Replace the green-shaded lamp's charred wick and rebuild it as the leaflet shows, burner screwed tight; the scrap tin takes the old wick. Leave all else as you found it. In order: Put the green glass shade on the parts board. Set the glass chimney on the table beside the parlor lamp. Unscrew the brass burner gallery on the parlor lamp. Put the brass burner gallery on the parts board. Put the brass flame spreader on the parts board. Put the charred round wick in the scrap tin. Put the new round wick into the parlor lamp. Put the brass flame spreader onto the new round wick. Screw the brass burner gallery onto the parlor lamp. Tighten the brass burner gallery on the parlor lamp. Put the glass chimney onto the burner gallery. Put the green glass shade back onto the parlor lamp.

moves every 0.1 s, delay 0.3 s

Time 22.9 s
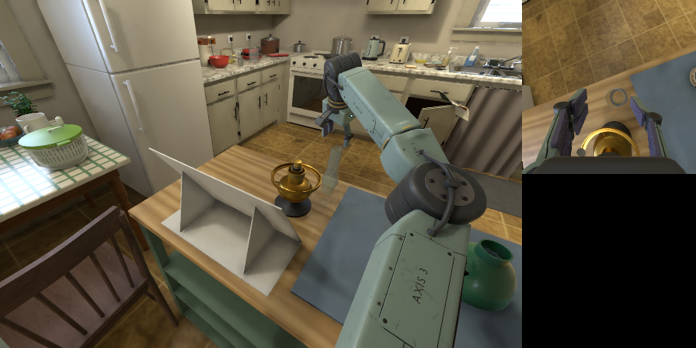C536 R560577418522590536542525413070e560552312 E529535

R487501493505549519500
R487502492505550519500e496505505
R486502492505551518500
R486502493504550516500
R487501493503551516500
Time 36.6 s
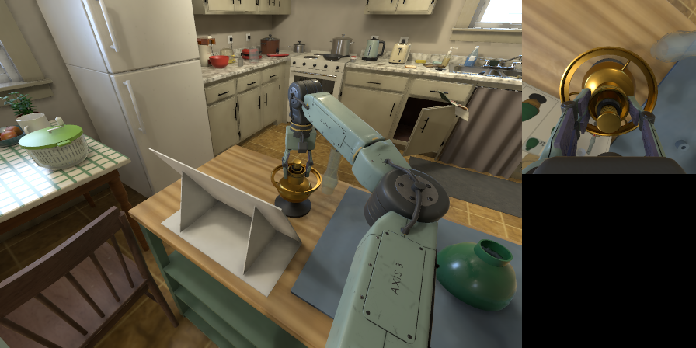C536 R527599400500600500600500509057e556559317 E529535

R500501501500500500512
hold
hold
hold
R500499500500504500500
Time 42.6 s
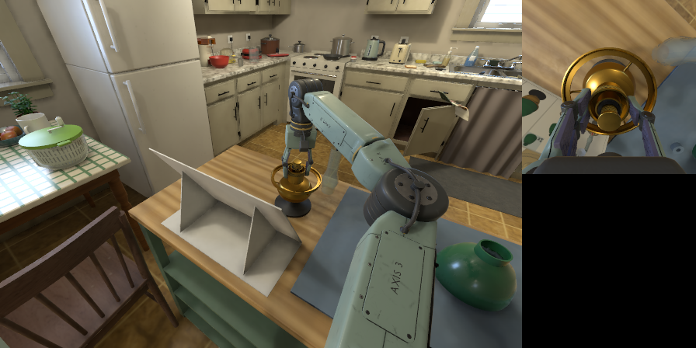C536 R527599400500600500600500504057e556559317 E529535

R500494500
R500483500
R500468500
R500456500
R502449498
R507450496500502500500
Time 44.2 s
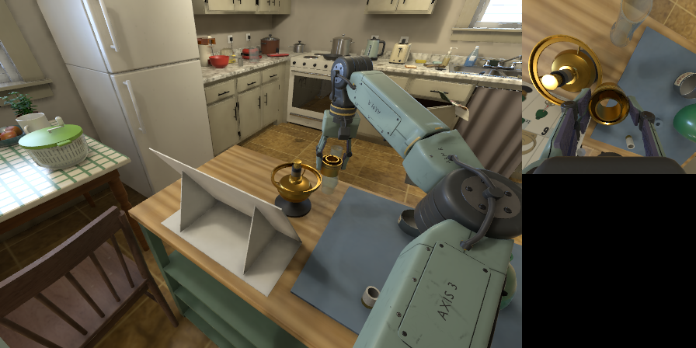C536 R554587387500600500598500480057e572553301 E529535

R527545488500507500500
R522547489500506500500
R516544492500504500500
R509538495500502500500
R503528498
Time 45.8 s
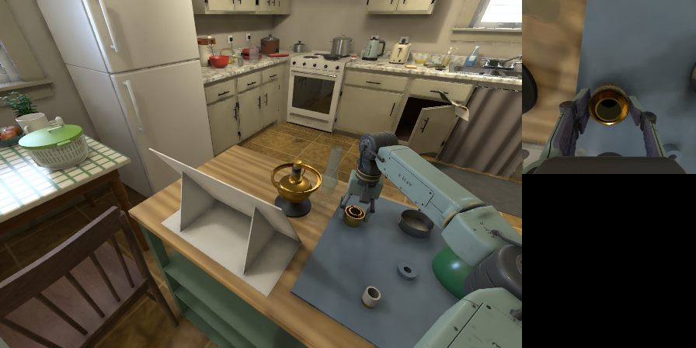C536 R573625378500600500593500464071e585571288 E529535

R500494500
R500483500
R497468501500501500500
R493456504500502500500
R487450507500503500500
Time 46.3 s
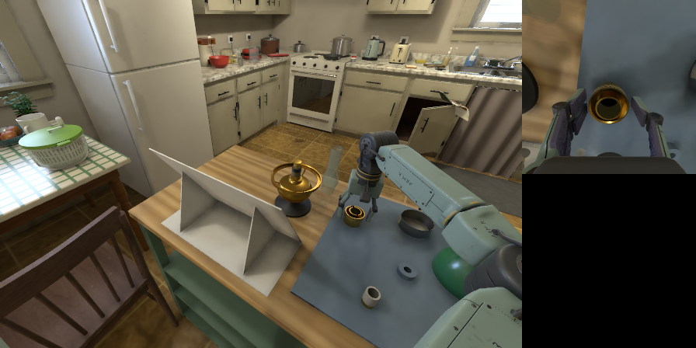C536 R573622378500600500593500464072e585569288 E529535

R480450509500505500500
R474453512499507500500
R469457516500508500500
R465461518500509500500
R463463518500509500500
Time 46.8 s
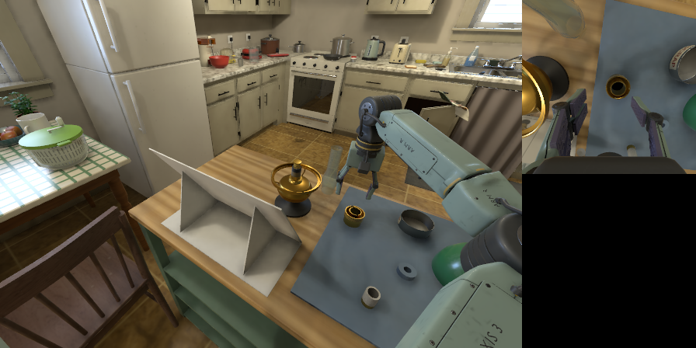C536 R565598382500600500590500457072e579556294 E529535

R460470520500510500500
R456481521500511500500
R454490522500512500500
R454495523500512500500
R461498520500510500500
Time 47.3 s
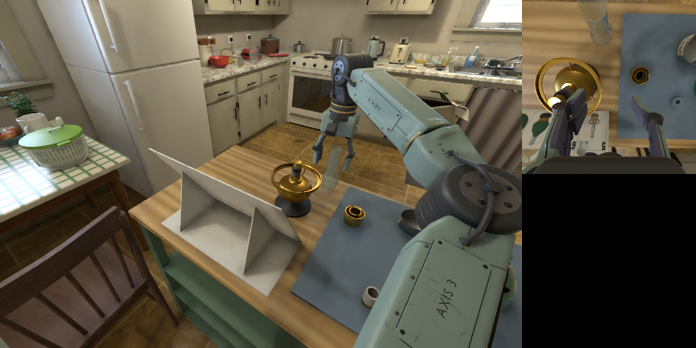C536 R545581392500600500581500442072e563547308 E529535

R472499514501506500500
R484499508501504500500
hold
hold
R500501500
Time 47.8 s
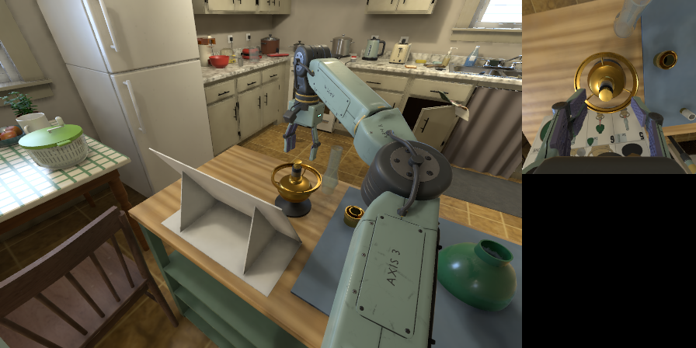C536 R527579400500600500571500430072e549546317 E529535

hold
R500506500500500500470
R500517500
R500524500
R501523500
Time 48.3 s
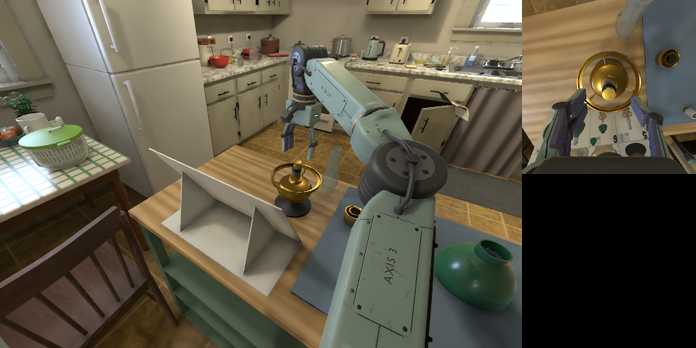C536 R527580400500600500571500430072e550546317 E529535

R501515500
R500507500
hold
R500500500
hold
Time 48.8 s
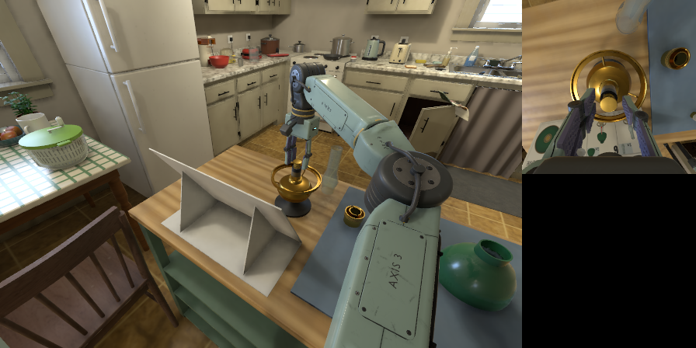C536 R527590400500600500571500430042e553551317 E529535

R500500500500500500477
hold
hold
hold
hold
hold
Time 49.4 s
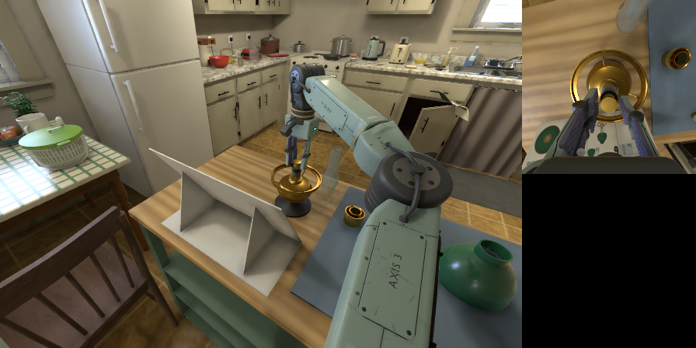C536 R527590400500600500571500430027e553551317 E529535

hold
R500500500500500500494
R500494500
R500482500
R504474494500499500500
R510473484500497500500
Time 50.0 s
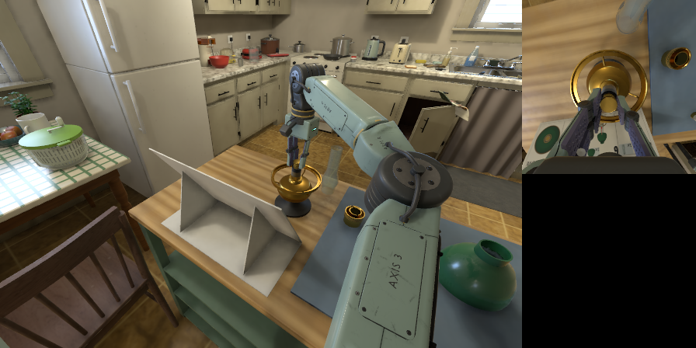C536 R527589400500600500571500430024e553550317 E529535

R518486474500496500500
R524507466500495500500
R528524461499495501500
R529530459499495501500
R527529460499494501500
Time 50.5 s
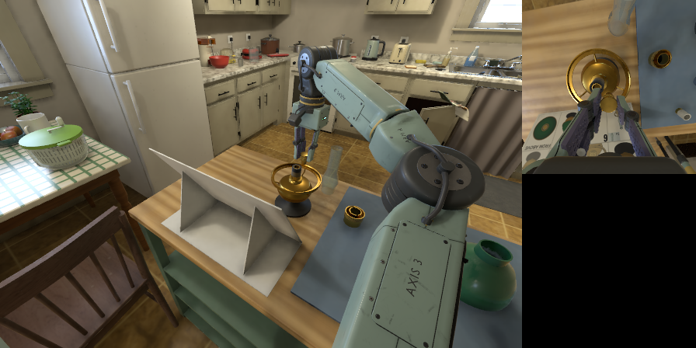C536 R534581391501600501575500433024e562546309 E529535

R526532461499494500500
R525535464499495500500
R523540467499496500500
R521543470499496501500
R518546473499496501500
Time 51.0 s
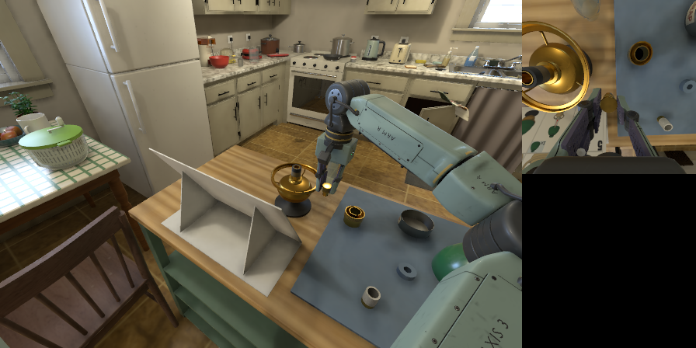C536 R548597371500600501581500441024e582555289 E529535

R514544479499497500500
R508540487500498500500
R503530495
R502521498
R500510499
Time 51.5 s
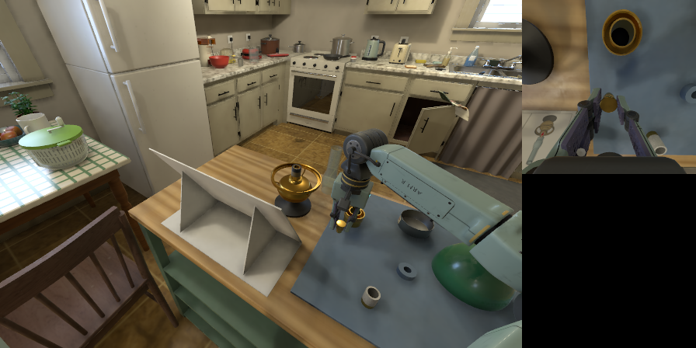C536 R556619359500600500584500446024e591567275 E529535

hold
R500500500
hold
hold
R500500500500500500517
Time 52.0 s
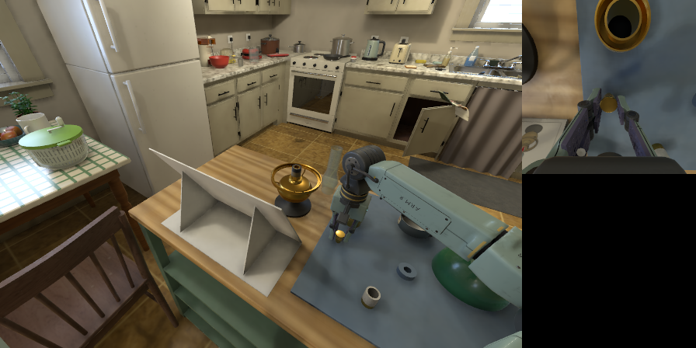C536 R556625358500600500584501446024e592570275 E529535

hold
hold
hold
hold
hold
R500494501
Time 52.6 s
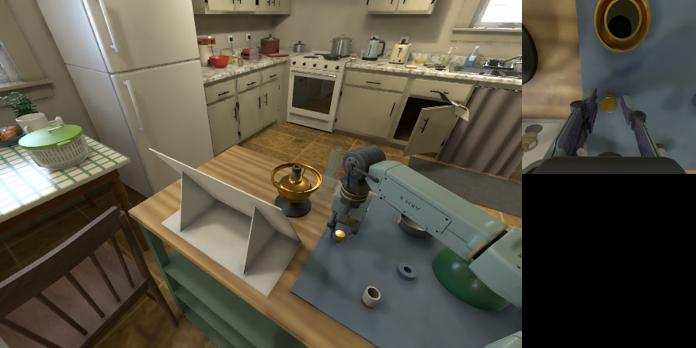C536 R556625358500600500584500446041e592570275 E529535

R500485501
R497472504
R493461510500501500500
R489456516500502500500
R486456520499503500500
R483458525499504500500
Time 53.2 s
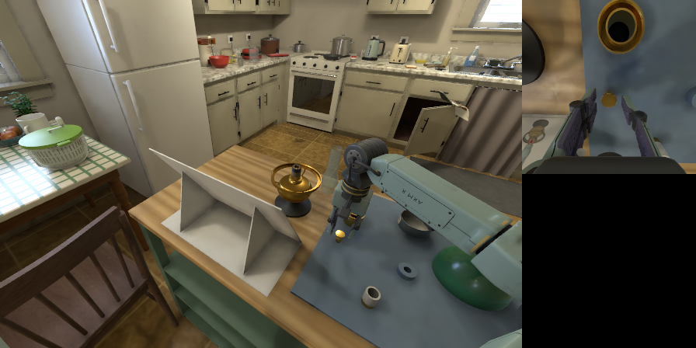C536 R555617359500600501584501446041e590564277 E529535

R480461528500504500500
R478466532500505499500
R476471535500505499500
R474479537501505500500
R472484540501505500500
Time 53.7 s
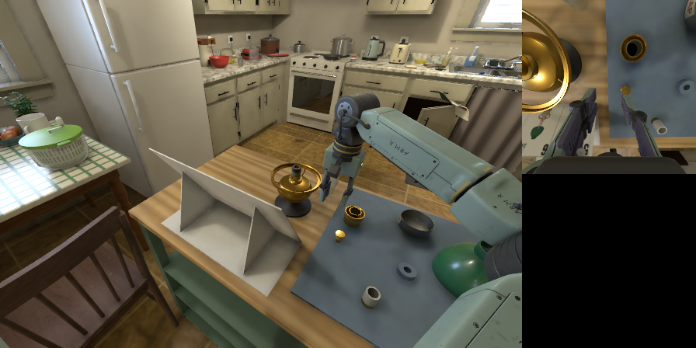C536 R547595372499600500581500441041e579552292 E529535

R473490541501506500500
R473494541501506499500
R477498534501505499500
R484500523501503500500
R492500514501502500500
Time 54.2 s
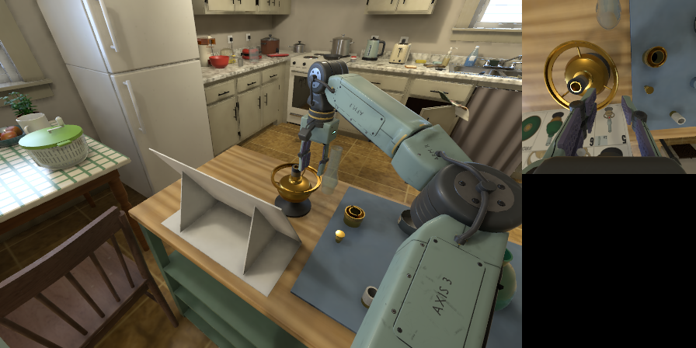C536 R533585392499600500574500433041e559548311 E529535

hold
hold
hold
R500501500
hold
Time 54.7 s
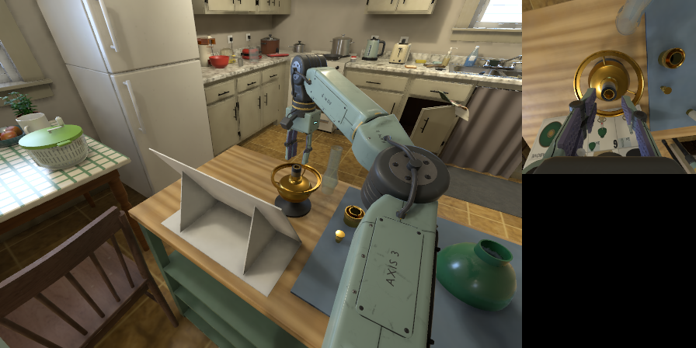C536 R527585400500600500571500430041e551548317 E529535

hold
hold
R500501500
hold
hold
hold
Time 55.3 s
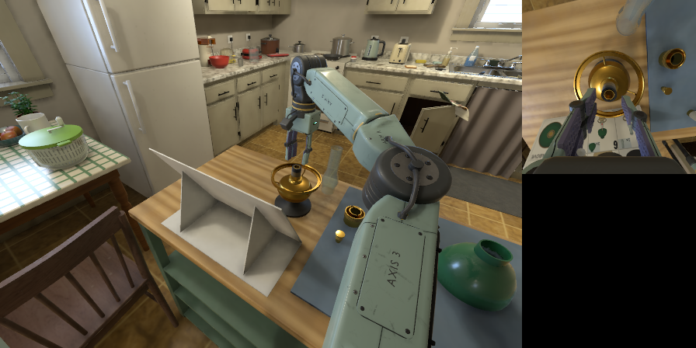C536 R527585400500600500571500430041e552549317 E529535

R500510500
R500521500
R500525500
R500520500
R500511499
hold
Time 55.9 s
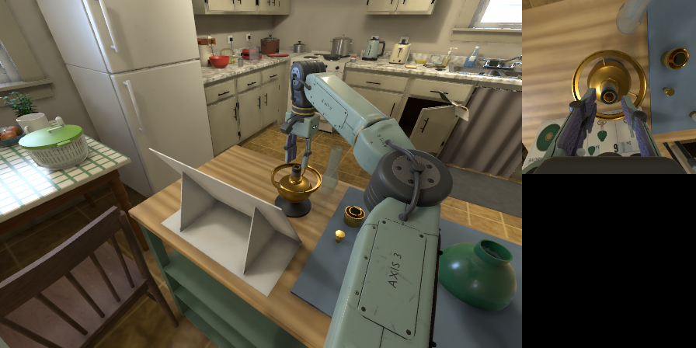C536 R527591400500600500571500430041e554552317 E529535

R500500500
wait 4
R500499500
hold
hold
hold
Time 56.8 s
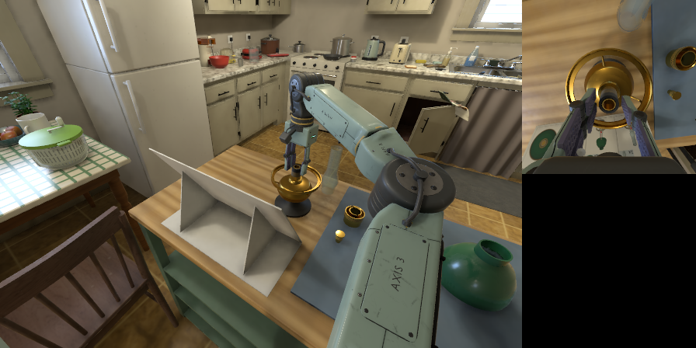C536 R527595400500600500571500430041e555553316 E529535

R501500500500500500482
hold
hold
hold
hold
hold
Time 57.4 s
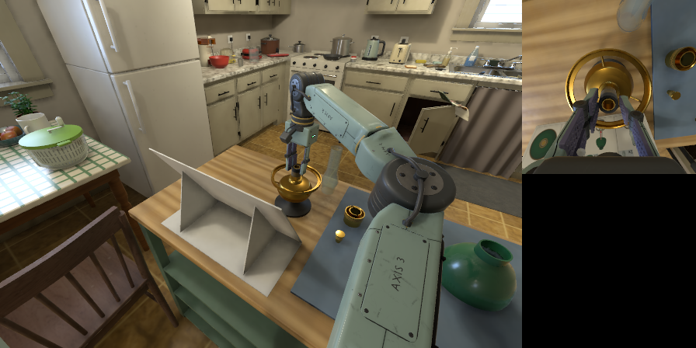C536 R527595400500600500571500430029e555553316 E529535

R499494500500500500493
R499483500500500500504
R500469500
R501456500
R510457497500501500500
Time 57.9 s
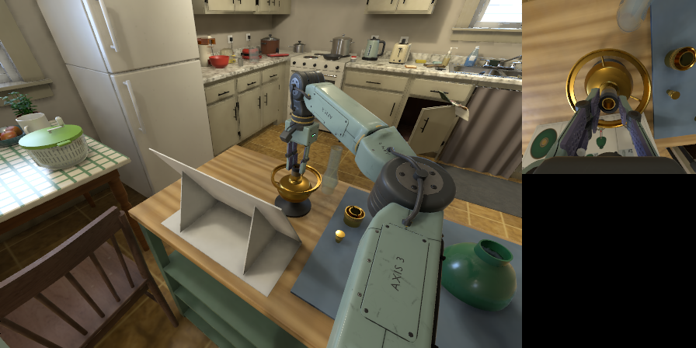C536 R527591400500600500571500430029e554551316 E529535

R525474492500502499500
R541494488500503499500
R547509486499503500500
R549517485499503500500
R548519486500503500500
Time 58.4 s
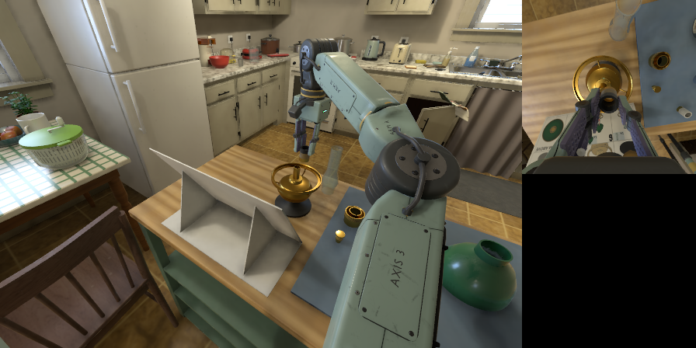C536 R536576398500600501570500428029e554544314 E529535

R549520485500503500500
R549520485500503500500
R549519485500503500500
R549519485500503500500
R549518485500504500500
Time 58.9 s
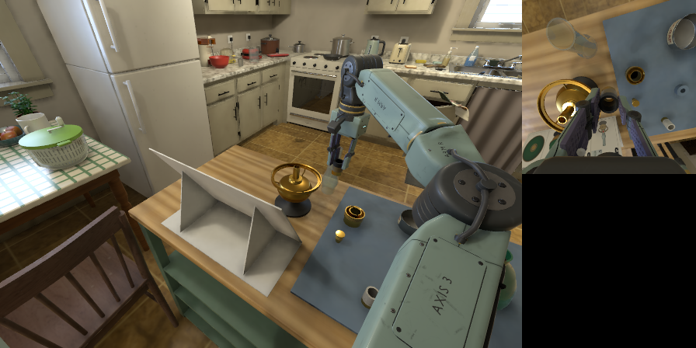C536 R562586390500600500566500425029e569549303 E529535

R548518486500504500500
R549519485500503500500
R549519485500503499500
R549519485500503499500
R548518486500503500500
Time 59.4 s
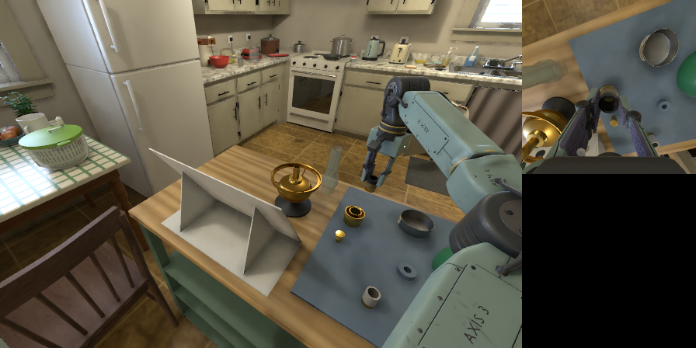C536 R587595382499600500561501421029e578555295 E529535

R547518486500503500500
R547518486500503499500
R539515488500503499500
R527510492
R515506496
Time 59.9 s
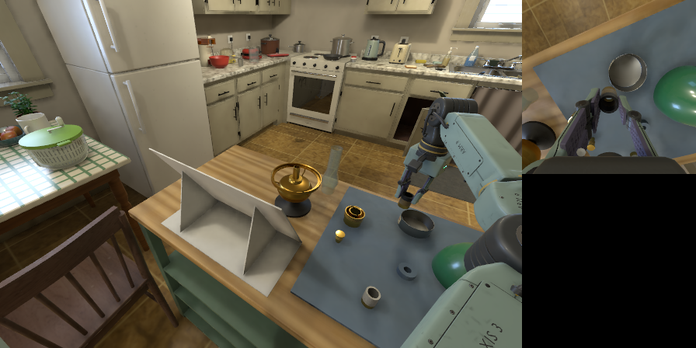C536 R612605375499600500557500418029e582560291 E529535

hold
hold
hold
hold
R500510499
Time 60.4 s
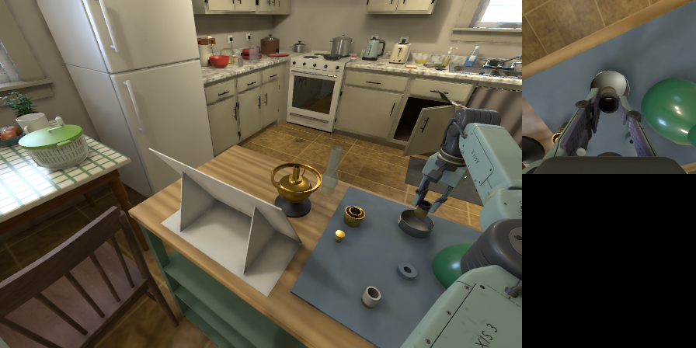C536 R620608372500600500555500417029e582562292 E529535

R499521498
R500528498
R500528499
R500520500
R500512500
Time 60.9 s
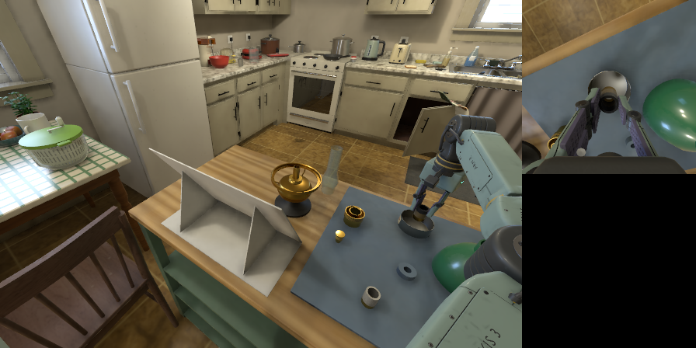C536 R620617372500600500555500417029e584565290 E529535

R500505500
hold
hold
R500500500500501500510
R500500500500501500508
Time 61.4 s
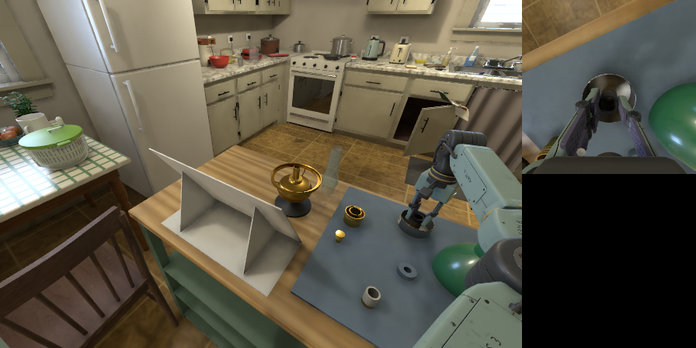C536 R620622372500600500555500417029e585568289 E529535

R500500500500500500500
hold
R500498500
R499489499
R495480496
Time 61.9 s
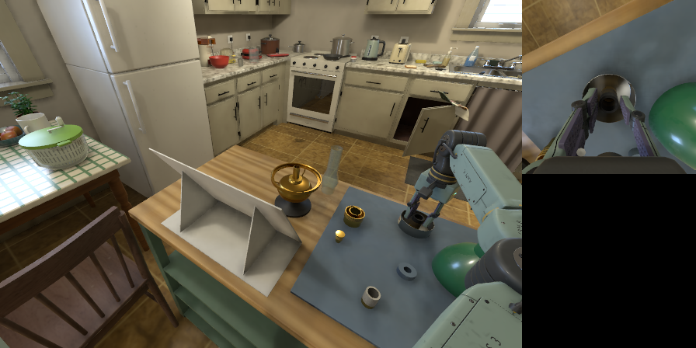C536 R620622372500600500555500416037e585568289 E529535

R484479484
R473483472
R466491465
R462496463500501501500
R461501462
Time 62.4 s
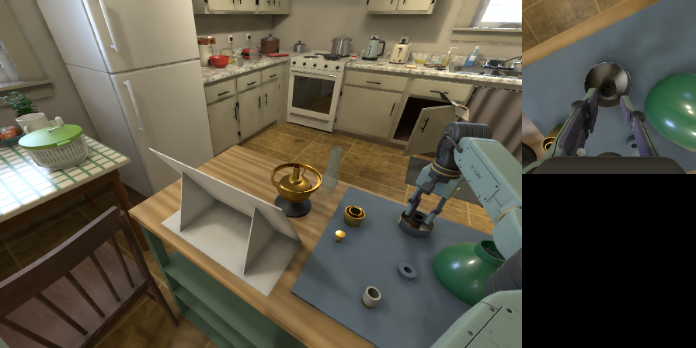C536 R614614366501600500555500416037e589564280 E529535

R461501462
R462500463499501501500e507502463
R461500462
R461500462
R461501462
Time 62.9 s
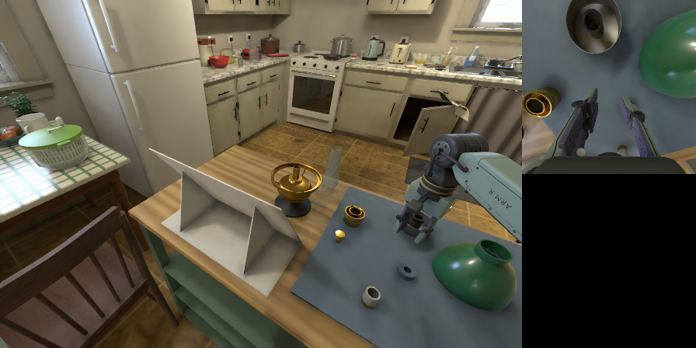C536 R592613345501600501553500415037e595562256 E529535

R461500462
R460501462499501502500
R462500463
R465500466499501501500
R474500475
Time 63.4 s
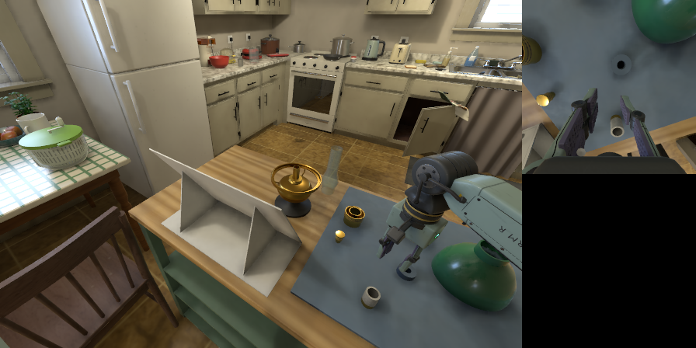C536 R574613327501600501553500415037e596562239 E529535

R482501484
R491501492
R497500497
hold
hold
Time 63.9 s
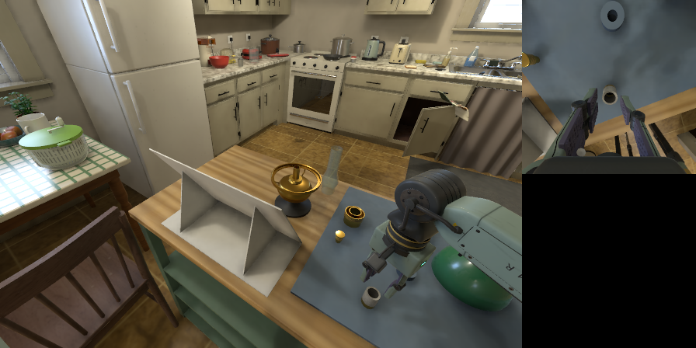C536 R562613315501600500552500415037e595561231 E529535

R499506499500500500509
R499513498
R499520498
R499524499
R500521500
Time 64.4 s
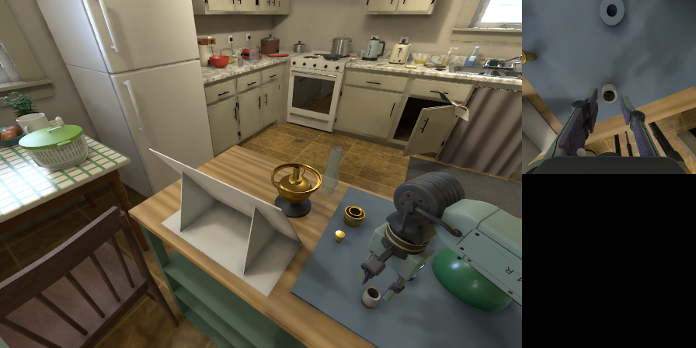C536 R562617314500600500552500415044e595563231 E529535

R500514500
R500506500
hold
hold
R500500500500500500478
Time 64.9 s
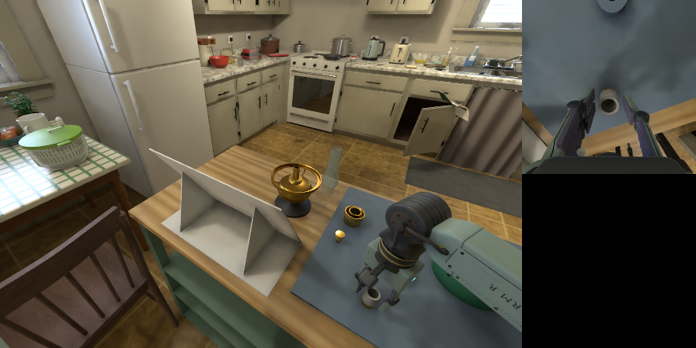C536 R562624314500600500552500415046e596567231 E529535

hold
hold
hold
hold
hold
hold
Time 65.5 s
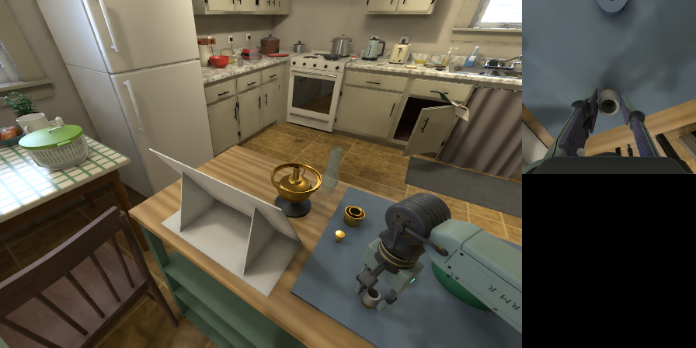C536 R562624314500600500552500415029e596567231 E529535

R500499500500500500493
R500498500500500500504
R499489501
R498478504
R495466514500499500500
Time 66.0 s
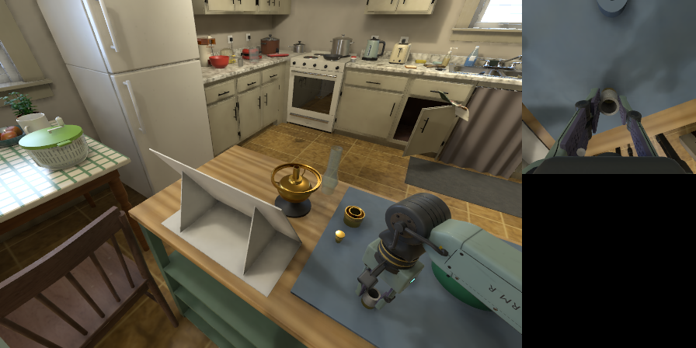C536 R562624314500600500552500415029e596567231 E529535

R491461524500498501500
R487461532500497500500
R485463537500497500500
R485466538500497500500
R485466540500497500500
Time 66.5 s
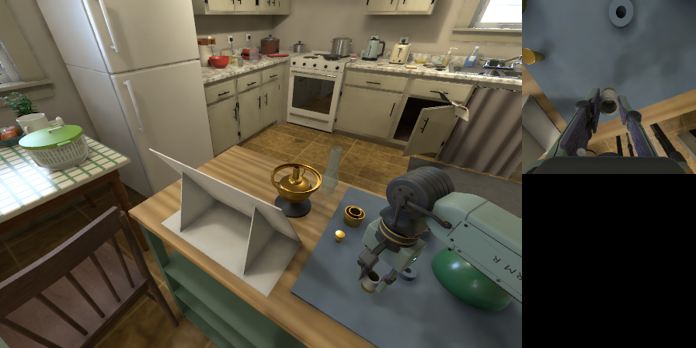C536 R558607323500600500554500416029e595558241 E529535

R484470540501497500500
R483474542501496500500
R482481545500496500500
R481487548500496500500
R480491550501496499500
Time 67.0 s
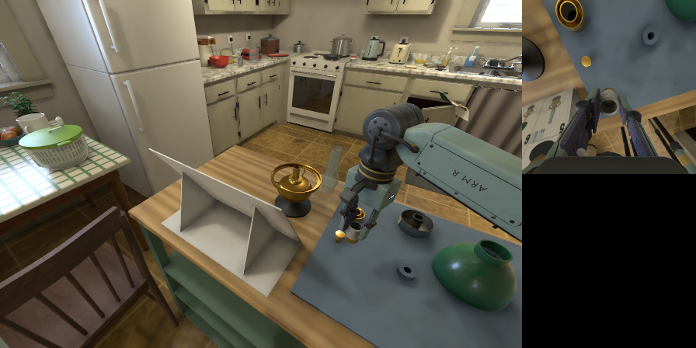C536 R551592342500600500559500419029e590548265 E529535

R480492550501496499500
R480491550501496500500
R480491549501496500500
R481492550502496500500
R481492550502496499500
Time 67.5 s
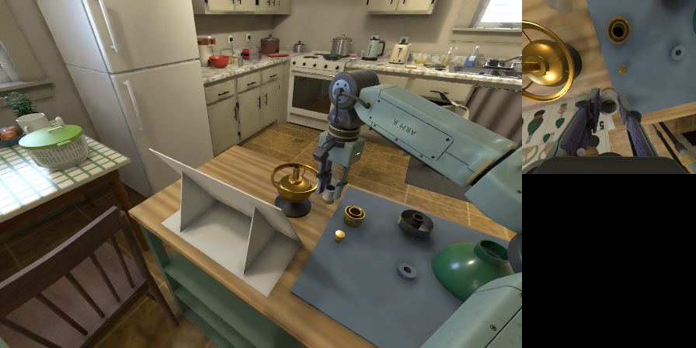C536 R541585367500600499564499423029e577545290 E529535

R481493549501496499500
R482495545501497499500
R486498535501498499500
R492500522502498499500
R498500510
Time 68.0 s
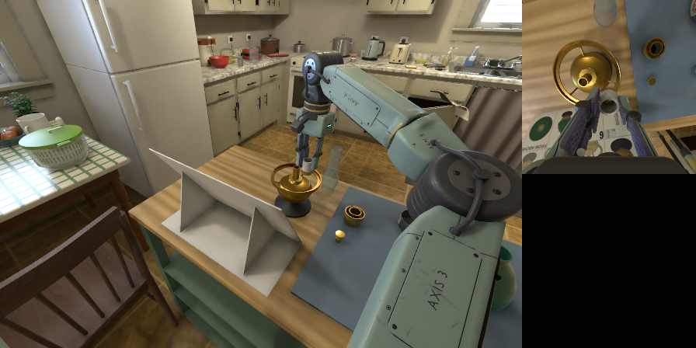C536 R530581392499600499570500428029e556545312 E529535

R501500503501500500500
hold
hold
R500507501
R500514501
